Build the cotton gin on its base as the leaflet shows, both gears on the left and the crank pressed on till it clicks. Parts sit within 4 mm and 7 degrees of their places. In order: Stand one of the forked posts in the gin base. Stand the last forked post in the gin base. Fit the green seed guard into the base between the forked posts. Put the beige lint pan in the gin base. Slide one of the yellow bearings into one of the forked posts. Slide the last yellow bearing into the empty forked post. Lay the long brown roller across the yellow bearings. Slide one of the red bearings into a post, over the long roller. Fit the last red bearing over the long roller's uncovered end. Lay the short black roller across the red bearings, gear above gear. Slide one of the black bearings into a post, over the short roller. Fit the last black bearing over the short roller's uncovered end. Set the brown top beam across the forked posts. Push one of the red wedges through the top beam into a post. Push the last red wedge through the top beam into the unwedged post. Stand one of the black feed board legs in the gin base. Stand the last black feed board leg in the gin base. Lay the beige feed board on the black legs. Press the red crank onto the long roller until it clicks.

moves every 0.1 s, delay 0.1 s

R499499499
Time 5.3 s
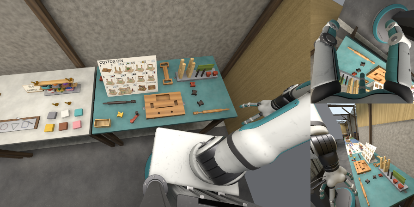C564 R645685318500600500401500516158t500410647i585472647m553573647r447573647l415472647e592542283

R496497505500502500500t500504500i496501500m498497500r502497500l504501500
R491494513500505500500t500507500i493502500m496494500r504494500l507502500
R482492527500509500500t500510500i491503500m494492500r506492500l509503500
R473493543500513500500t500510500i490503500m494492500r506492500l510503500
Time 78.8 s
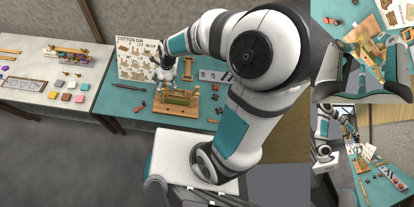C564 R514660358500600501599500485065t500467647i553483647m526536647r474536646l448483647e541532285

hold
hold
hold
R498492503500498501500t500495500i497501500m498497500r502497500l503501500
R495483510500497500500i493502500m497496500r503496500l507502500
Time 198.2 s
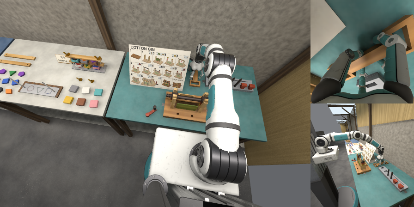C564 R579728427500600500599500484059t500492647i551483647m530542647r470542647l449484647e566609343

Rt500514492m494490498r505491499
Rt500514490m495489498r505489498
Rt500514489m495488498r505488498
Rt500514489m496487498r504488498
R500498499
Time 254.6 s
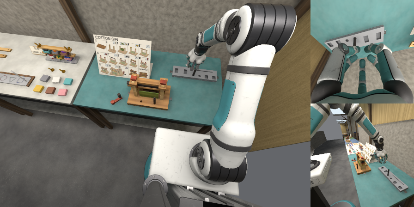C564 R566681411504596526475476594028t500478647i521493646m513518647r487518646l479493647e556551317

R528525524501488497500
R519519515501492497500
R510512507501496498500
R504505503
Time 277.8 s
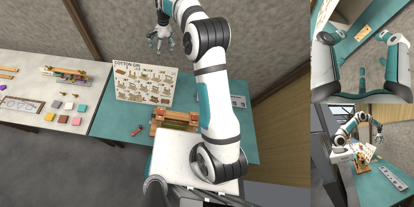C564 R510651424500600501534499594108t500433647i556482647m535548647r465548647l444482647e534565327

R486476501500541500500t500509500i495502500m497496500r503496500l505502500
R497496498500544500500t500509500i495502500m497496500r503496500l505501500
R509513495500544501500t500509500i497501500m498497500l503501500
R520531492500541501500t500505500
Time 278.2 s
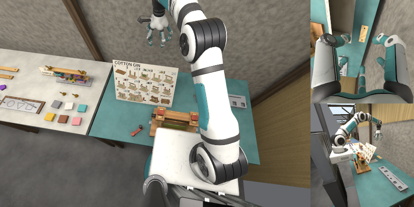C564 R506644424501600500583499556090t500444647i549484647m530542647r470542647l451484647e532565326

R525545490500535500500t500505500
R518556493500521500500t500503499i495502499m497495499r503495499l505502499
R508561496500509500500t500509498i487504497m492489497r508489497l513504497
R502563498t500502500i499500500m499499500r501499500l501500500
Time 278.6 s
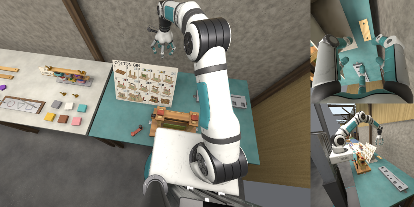C564 R514665421500600500599500516080t500450647i545486646m528538646r472538646l455486646e535566327

R501563498i504498501m503503501r497503501l496498501
R501563498
R501561499
R501555499t500499500m501502500l498500500
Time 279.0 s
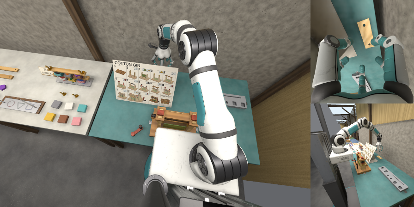C564 R514694421500600499599500515080t500452647i546485647m528538647r472539647l455485647e534578334

R501547498i501500500
R501531499
R501517499
R501507499
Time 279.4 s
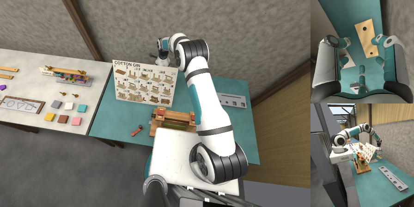C564 R514712421500600499599500515082t500451647i546485647m529540647r471539647l453485647e533591339

R501502498
hold
R500499499
hold
hold
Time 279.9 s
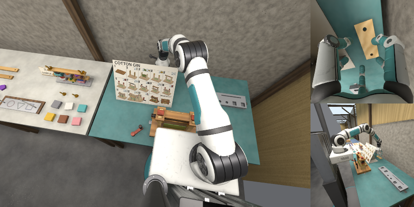C564 R514714421500600500599500515082t500451647i547485647m529540647r471539647l453485647e533593339

Ri514496500m508511500l510503500
Ri518494500m511515500l507502503
Ri518494500m511515500l507502503
Ri514495499m509512499l507502502
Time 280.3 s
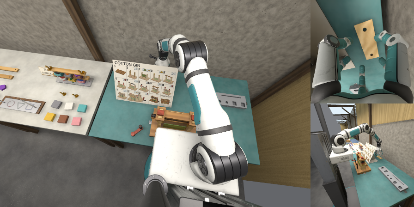C564 R514714421500600500599500515090t500451647i559481647m537550647r471539647l459487648e533593339

Ri511497500m507509500l509503501
Ri509497500m505508500l511503500
Ri507498500m504506500l511504499
Ri506498500m504505500l512504498
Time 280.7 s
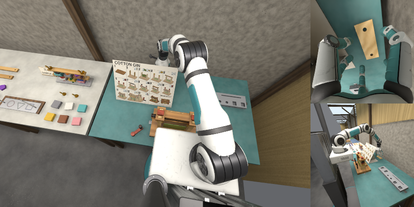C564 R514714421500600500599500515100t500451647i573476647m545562647r471539647l469490650e533593339

Rl512504497
hold
hold
R501509499
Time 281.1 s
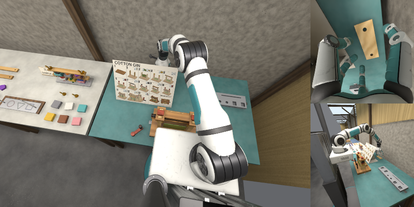C564 R514714421500600500599500515103t500451647i578475647m548566647r471539647l481494647e533593339

R501519499
R500527499
R500527499
R501521498
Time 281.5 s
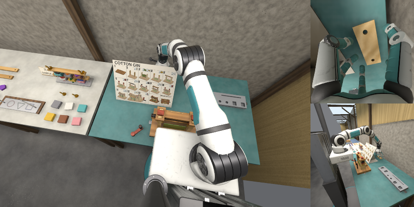C564 R514724421500600499599500515103t500451647i578475647m548566647r471539647l482494647e532599340

R501512499
R501504499
hold
Rr501501500
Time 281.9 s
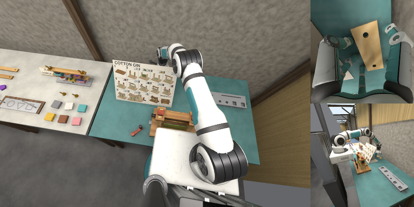C564 R514728421501600500599500515103t500451647i578475647m548566647r471539647l482494647e532604341

Rl501500500
Rt500502500i499500500r501499500
Rt500505500i496501500m497497500r503496500l505501500
hold
Rt500505500i496501500r503496500l505502500
Rt500505500i496501500m498497500r503496500l505502500
Rt500505500r503496500
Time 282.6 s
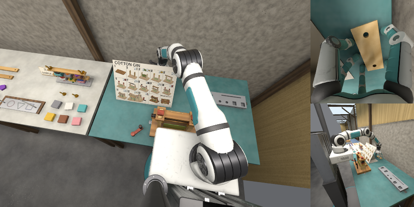C564 R514728421500600500599500515095t500456647i574476647m546563647r473536647l487495647e532604341

Rt500505500i496501500m498497500r503496500
Rt500505500i496501500m498497500r503496500
Rt500505500r503496500
Rt500505500i496502500m498497500r503496500
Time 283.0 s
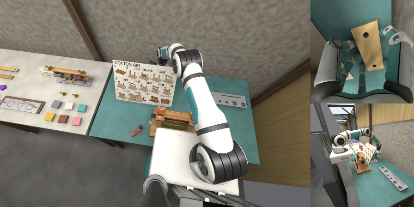C564 R514728421500600500599500515087t500461647i570477647m544560647r476533647l490497647e532604341

Rt500505500i496502500m498497500r503496500
Rt500505500i501500500r503496500
Rt500506500i501499500m500501500r503496500
Rt500506500r503496500
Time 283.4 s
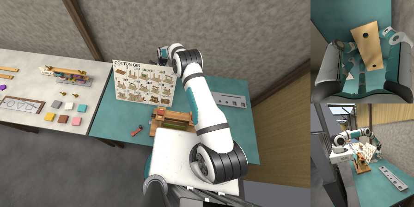C564 R514728421500600500599500515077t500467647i568478647m542558647r480528647l490497647e532604341

Rt500506500r503496500
Rt500506500m500501500r503496500
Rt500507500r504496500
Rt500507499m500501500r504495500
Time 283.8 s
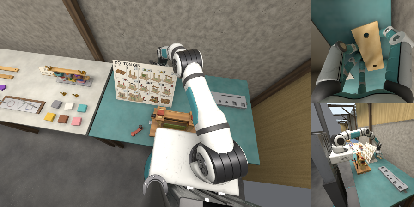C564 R514728421500600500599500515071t500472647i569478647m543559647r482524647l490497647e532604341

Rt500507499r504495500
Rt500507499r504495500
Rt500507499m499500500r504495499
Rt500507499i499499500m499500500r504495499
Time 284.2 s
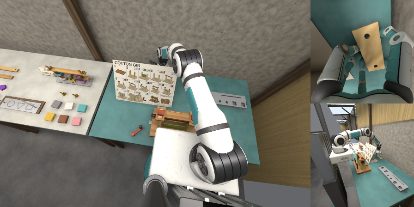C564 R514728421500600500599500515065t500478647i570478647m545561647r486519647l490497647e532604341

Rt500507499r504495499
Rt500507499i499499500m499499500r503496500
Rt500507499r503496500
Rt500507499r504496500
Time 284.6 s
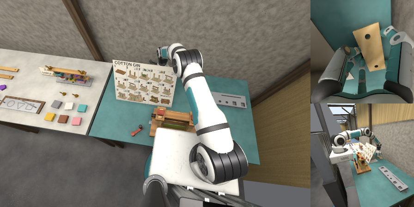C564 R514728421500600500599500515059t500483648i571478646m546562646r490514647l490497647e532604341

Rr504495500
Rt500510494i485503501m489487502r508490492l512504493
Rt500518488i470508500m480474501r514481483l523507483
Rt500523483i459511496m473465498r518476475l529510475
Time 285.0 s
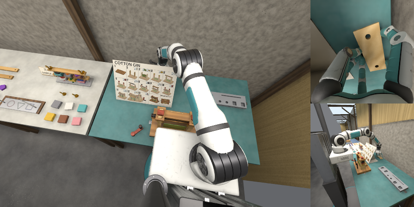C564 R514728421500600500599500515055t500486648i571479646m547563646r492511648l491497647e532604342

Ri460510496r517477477l526509477
Rt500520486r516478478l524508479
hold
hold
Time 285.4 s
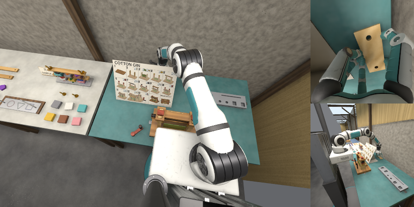C564 R514728421500600500599500515046t500489645i569484646m546555647r493508645l496499643e532604341

R500492499
R500482499
R501472499
R501468498
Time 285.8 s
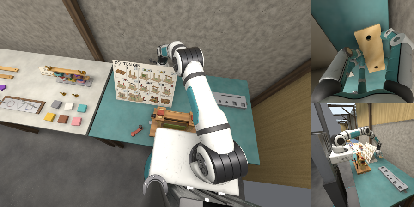C564 R514724421500600500599500515045t500489645i569484646m546555647r493508645l496499643e532601341

R501473499
R501483499
R501492499
hold
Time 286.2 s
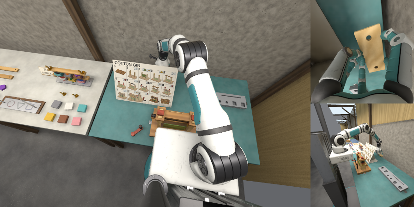C564 R514714421500600500599500515045t500489645i569484646m546555647r493508645l496499643e533593339

hold
R501487499
R501472498
R501453496
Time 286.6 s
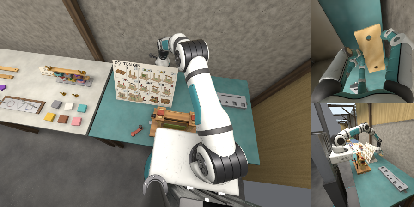C564 R514710421500600500599500515045t500489645i569484646m546555647r493508645l496499643e533591338

R501440493
R501433490
R502433486
R503435481500500500500
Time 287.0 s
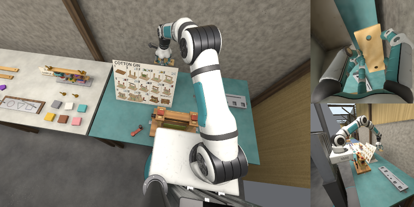C564 R514685418500600500599500515045t500489645i569484646m545554647r493508645l496499643e534574332

R504438476
R504446472500501500500
R504458471
R504477476
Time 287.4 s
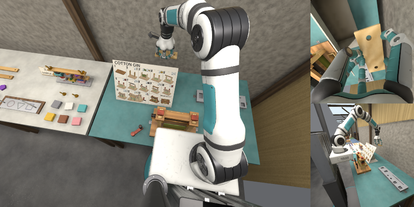C564 R515660407500600501599500515045t500489645i569484646m545554647r493508645l496499643e537555318

R503492483
R501499491
R501500496
hold
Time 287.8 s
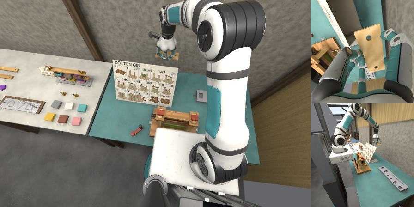C564 R516656401500600501599500514045t500489645i569484646m545554647r493508645l496499643e538548312

hold
B499500500
B493498500
B481496500
B467493500
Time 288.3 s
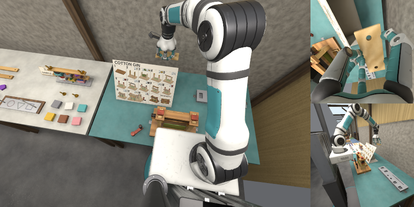C564 R516657401500600500599500514045t500489645i569484646m545554647r493508645l496499643e538548311

B455491500
B447489500
B443489500
B442489500
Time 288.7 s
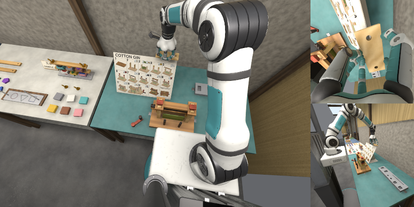C564 R516656400500600501599500514045t500489645i569484646m545554647r493508645l496499643e538547310

B445489501
B451490501
B460491500
B471494500
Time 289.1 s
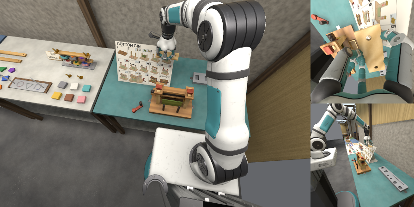C564 R516656402500600501599500515045t500489645i569484646m545554647r493508645l496499643e538548313

B484497500
hold
hold
hold
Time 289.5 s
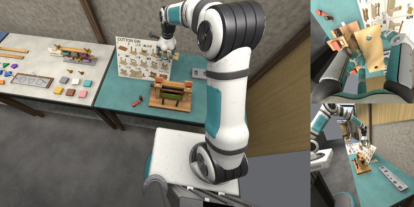C564 R516656402500600501599500514045t500489645i569484646m545554647r493508645l496499643e538548313

hold
hold
hold
hold
